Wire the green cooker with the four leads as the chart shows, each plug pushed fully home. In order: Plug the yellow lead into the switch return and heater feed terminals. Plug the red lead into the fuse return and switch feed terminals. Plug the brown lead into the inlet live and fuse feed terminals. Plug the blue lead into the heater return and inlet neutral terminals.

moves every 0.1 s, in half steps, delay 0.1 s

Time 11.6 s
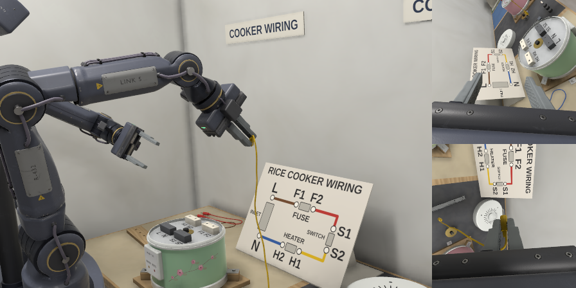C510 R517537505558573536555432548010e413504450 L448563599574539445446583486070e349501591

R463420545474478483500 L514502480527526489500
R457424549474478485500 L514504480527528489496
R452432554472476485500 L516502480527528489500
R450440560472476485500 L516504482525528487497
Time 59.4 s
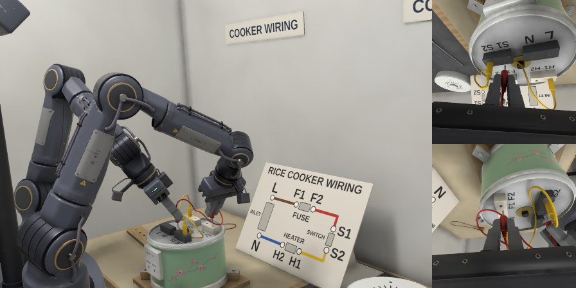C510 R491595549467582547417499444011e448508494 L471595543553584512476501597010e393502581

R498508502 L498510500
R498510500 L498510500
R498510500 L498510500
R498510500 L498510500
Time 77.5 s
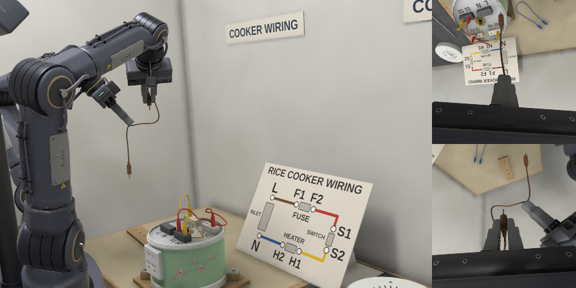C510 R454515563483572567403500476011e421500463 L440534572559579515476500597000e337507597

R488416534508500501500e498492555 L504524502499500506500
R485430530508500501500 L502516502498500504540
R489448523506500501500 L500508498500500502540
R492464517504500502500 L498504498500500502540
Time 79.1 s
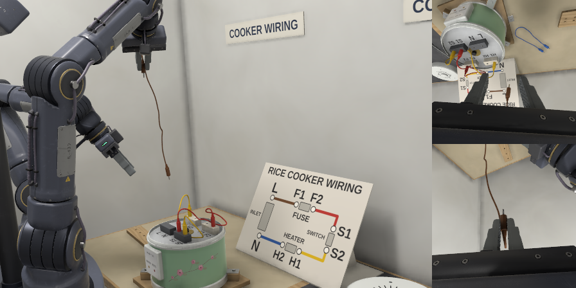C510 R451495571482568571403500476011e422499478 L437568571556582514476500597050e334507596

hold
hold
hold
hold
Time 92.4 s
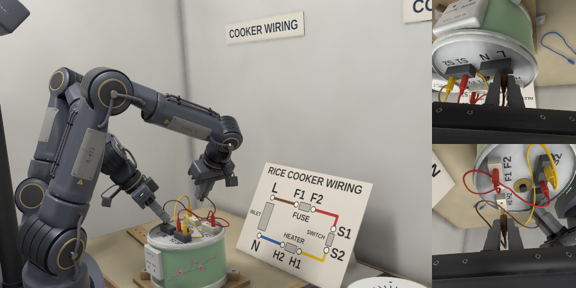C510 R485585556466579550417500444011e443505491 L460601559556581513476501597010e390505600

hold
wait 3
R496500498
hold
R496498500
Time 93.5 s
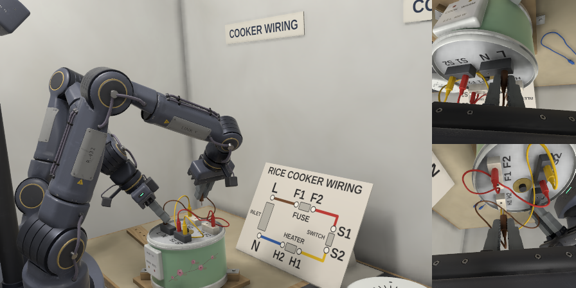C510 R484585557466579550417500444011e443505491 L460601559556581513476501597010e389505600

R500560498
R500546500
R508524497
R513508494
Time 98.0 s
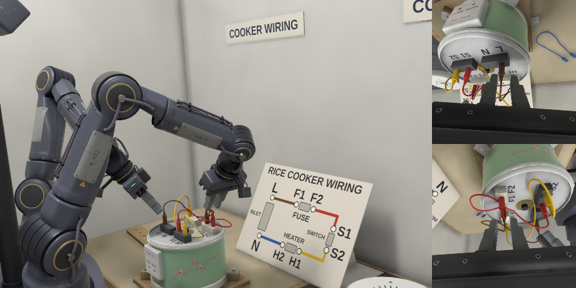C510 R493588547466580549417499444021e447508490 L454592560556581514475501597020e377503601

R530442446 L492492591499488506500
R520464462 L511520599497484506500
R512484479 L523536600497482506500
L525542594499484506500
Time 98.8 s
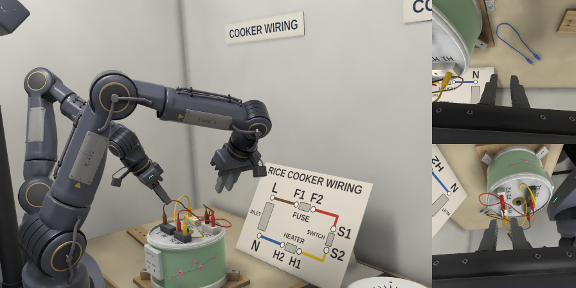C510 R500575535466580549417499444021e447507485 L458600596546587521457501590020e371504606

L517582560499484506500
L514584549499484506500
L506580534497484506500
L502564518498484504500
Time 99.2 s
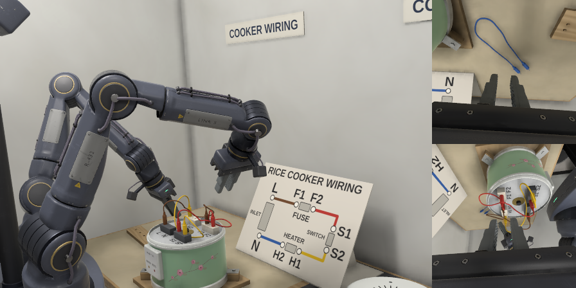C510 R500575535466580549417499444021e447507485 L462617609538589524446500584020e386509612

L499548506498488504500e548526515
L498532502500492504500
L498516500
L498504498500498500500
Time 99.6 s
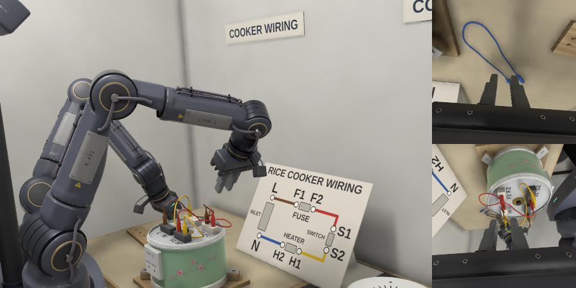C510 R500575535466580549417499444021e447507485 L462628612533591526439499579020e396514615

L498498498
hold
hold
hold
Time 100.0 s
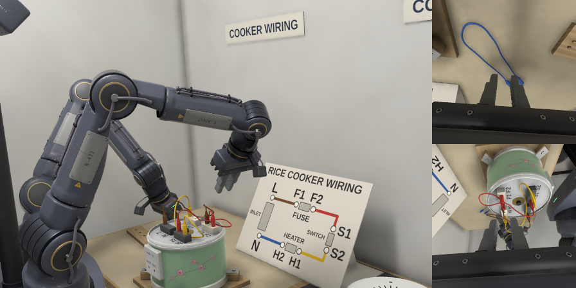C510 R500575535466580549417499444021e447507485 L462629612532591526438499579020e397515615

hold
R498498500
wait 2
L511542505
L521582512500502498500
L521588512
L511560507
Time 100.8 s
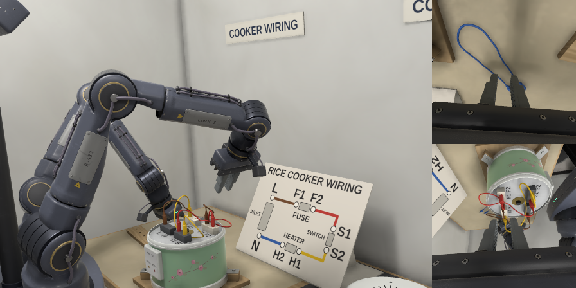C510 R500575535466580549417499444021e447507485 L465637613533591526439499579020e405519616

L502530500500500498500
R498498498 L500510500
hold
L500500500500500500480
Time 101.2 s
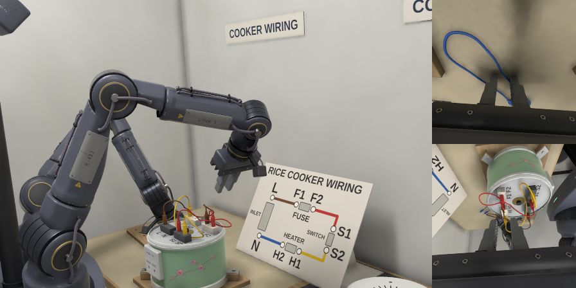C510 R500575535466580549417499444021e447507485 L466645614534591526439500579020e411525619

hold
hold
hold
hold
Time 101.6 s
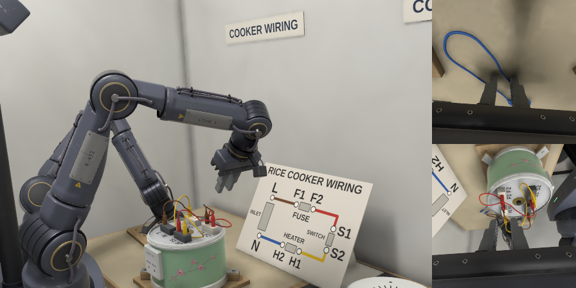C510 R500575535465580549417499444021e447507486 L466645614534591526439500579017e411525618

hold
hold
L498500500
hold
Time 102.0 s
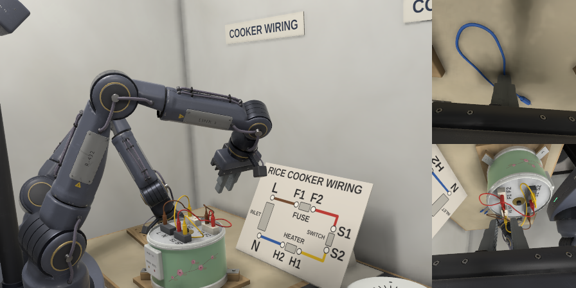C510 R500575535465580549417499444021e447507486 L466645614534591526439500579000e411525618

hold
hold
R496496500500502500500 L498484500
R494496503500506500504 L498468500
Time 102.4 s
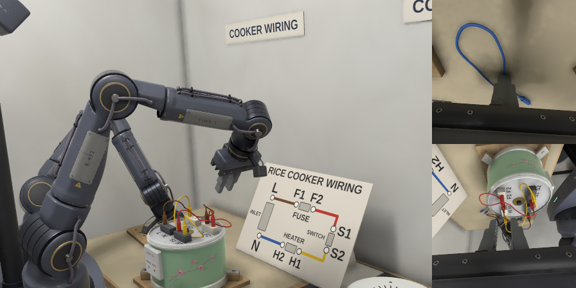C510 R500575535465580549417499444021e447507486 L466645614534591526439500579000e411525618

R490494503500508498500 L500446500500504498500
R486494504500510498507 L500428498500510496500
R485492506500512500500 L500406498499516494500
R483492508498514500500 L502394496499522492500
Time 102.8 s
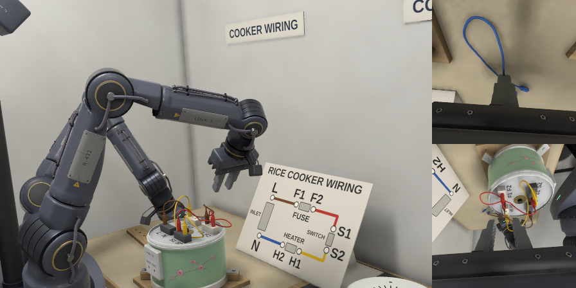C510 R499574536469580551414499448028e445506484 L467635614536590525441501581000e403519616

R483490508498512500500 L502386498501524492500
R481490508500512500505 L502384498501524492500
R483492508500512500500 L502386498501524492500
R483492508500512498503 L502388496499524492500
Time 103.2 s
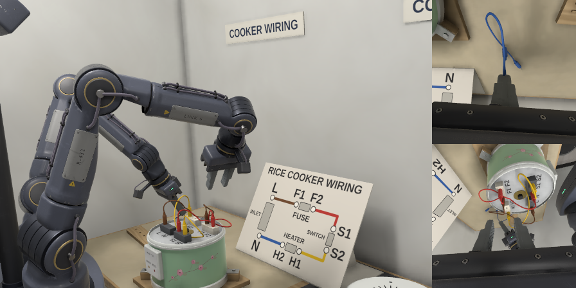C510 R496573538473581553410498456033e440504481 L467612614544588519455504589000e383509613

R483490508500512498500 L502388496499524492500
R483490508500512500503 L502386496501524492500
R483492508500512500500 L502384496501524490500
R483492508500512500503 L501386494499524490500
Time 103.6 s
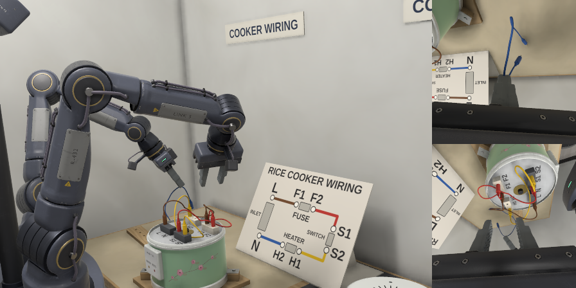C510 R492571540478581555407499465039e436502478 L468589613552585511471506596000e366505608

R483492508500512500500 L501386494499524492500
R483492510500512498500 L501384494501524492500
R483492508500512498500 L501384494501524492500
R483492508500512500505 L501386494499524492500
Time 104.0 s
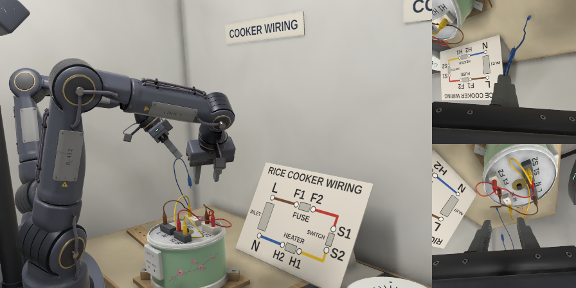C510 R489570542483581556404499473042e431501474 L468565612558581501488507599000e357503602

R483492508500512500500 L501386490499524490500
R483492510500512500503 L502386486501524490500
R481494508500512500500 L504388479501524492500
R483494508500512500500 L505386473499524492500
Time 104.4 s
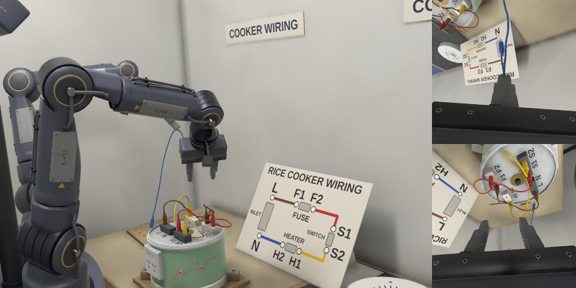C510 R486568544489581557402499481050e428500471 L469542610563578491505507600000e355502600

R483494510498512500500 L508392465499522490500
R483494510498512498500 L511394454501522490500
R483496510500512498500 L513404440501522492500
R483496510500512500500 L516412428501524492500e552510530
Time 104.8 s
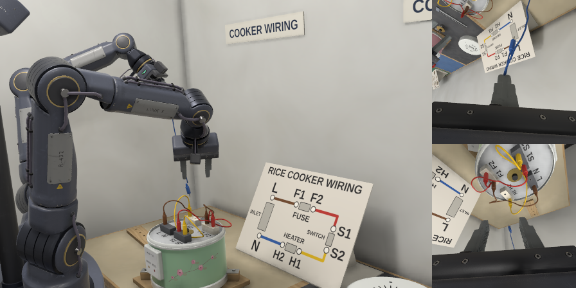C510 R483567546494582557400499490050e425500467 L471519604565574480522506597000e360503603

R483496512500512500500 L520428413499524490500
R483498512500510500500 L523444405499522490500
R485500512500512500500 L521464403499522490500
R487504512500512500500 L520478409501524490500
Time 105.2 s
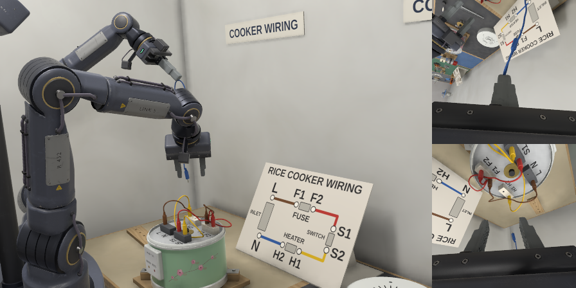C510 R480567549499582558400500498050e423500464 L475504587565570470538504592000e371505608

R489506511500512498500 L515490422501524490500
R493506509500512498500 L513498436499522492500
R497504506500510500500 L509502453499518492500
R498504504500506500500 L504502467499514494500
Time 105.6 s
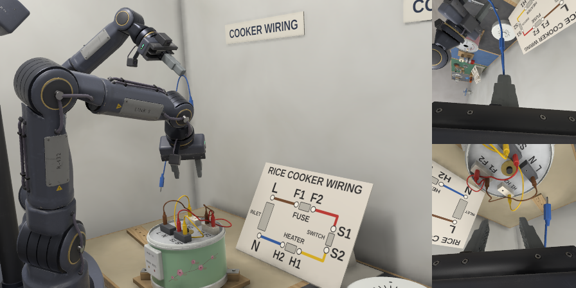C510 R478568551505582557400500507050e422501463 L479501570563566459553501585000e378506608

R498504502 L500500482
hold
L498498498
hold
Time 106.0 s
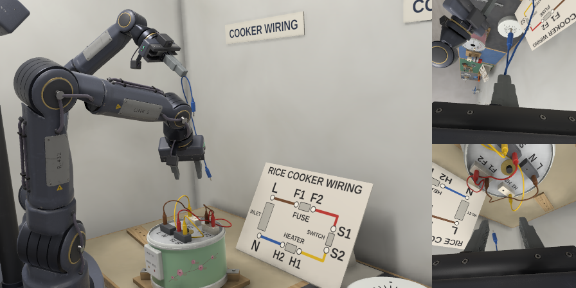C510 R478569552506582557401500510050e422500463 L480501566562564455558500581000e379506608

hold
hold
hold
hold
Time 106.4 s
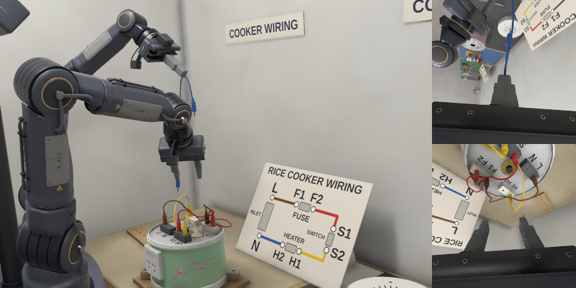C510 R478569552506582557401500510050e422500463 L480501566562564455558500581000e379506608

hold
hold
hold
hold
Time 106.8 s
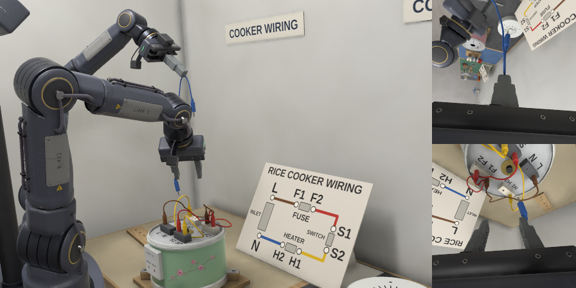C510 R478569552506582557401500510050e422500463 L480501566562564455558500581000e379506608

hold
hold
hold
hold
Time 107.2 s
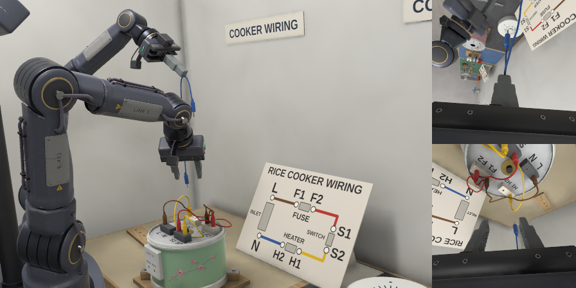C510 R478569552506582557401500510050e422500463 L480501566562564455558500581000e379506608

hold
hold
hold
hold
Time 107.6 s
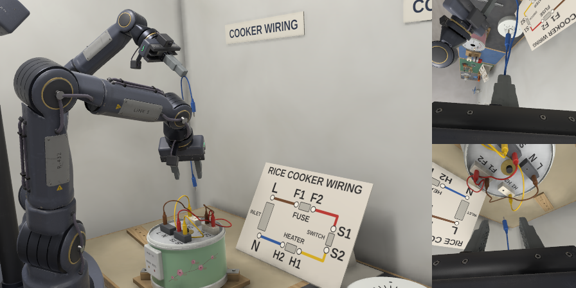C510 R478569552506582557401500510050e422500463 L480501566562564455558500581000e379506608

hold
hold
hold
hold
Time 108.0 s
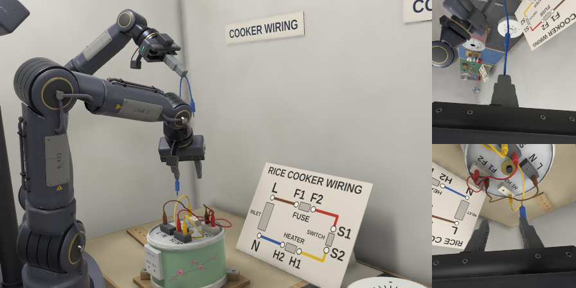C510 R478569552506582557401500510050e422500463 L480501566562564455558500581000e379506608

hold
hold
hold
hold
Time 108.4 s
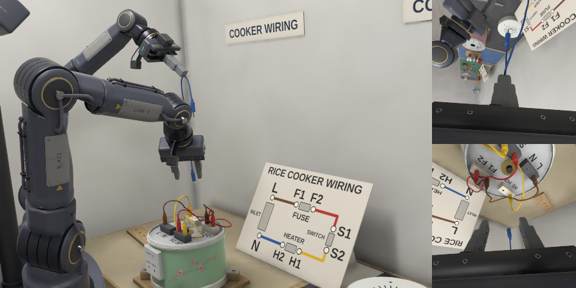C510 R478569552506582557401500510050e422500463 L480501566562564455558500581000e379506608

hold
hold
hold
hold
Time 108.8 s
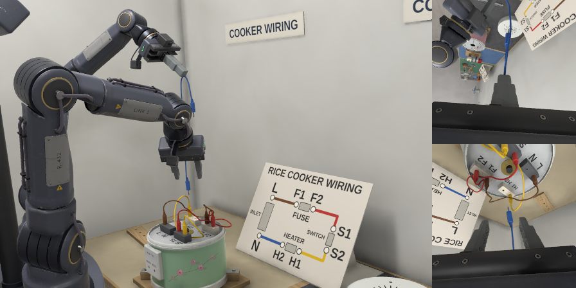C510 R478569552506582557401500510050e422500463 L480501566562564455558500581000e379506608

hold
hold
hold
hold
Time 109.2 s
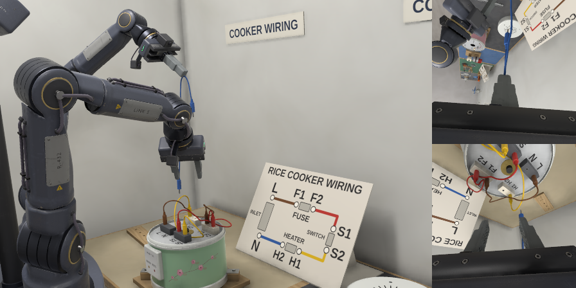C510 R478569552506582557401500510050e422500463 L480501566562564455558500581000e379506608

hold
hold
hold
hold
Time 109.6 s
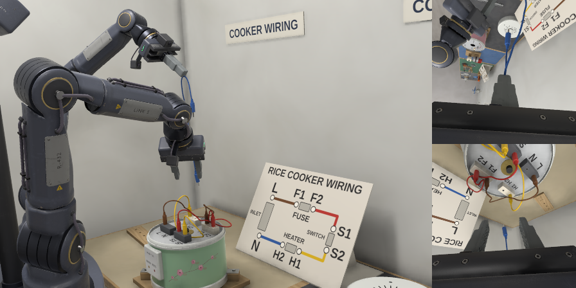C510 R478569552506582557401500510050e422500463 L480501566562564455558500581000e379506608

hold
hold
hold
hold
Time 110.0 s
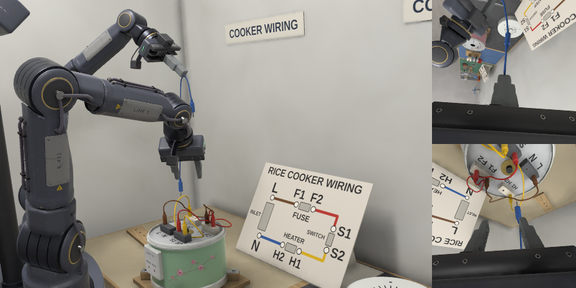C510 R478569552506582557401500510050e422500463 L480501566562564455558500581000e379506608

hold
hold
hold
hold
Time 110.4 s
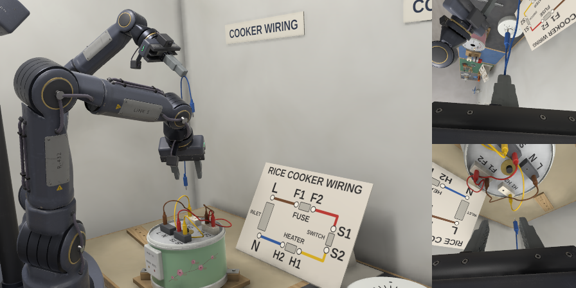C510 R478569552506582557401500510050e422500463 L480501566562564455558500581000e379506608

hold
hold
hold
hold
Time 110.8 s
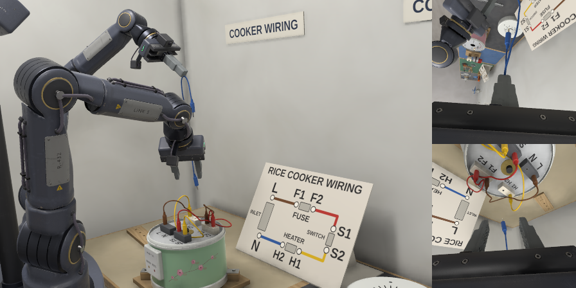C510 R478569552506582557401500510050e422500463 L480501566562564455558500581000e379506608

hold
hold
hold
hold
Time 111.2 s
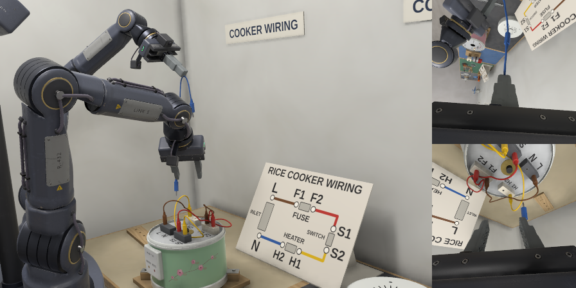C510 R478569552506582557401500510050e422500463 L480501566562564455558500581000e379506608

hold
hold
hold
hold
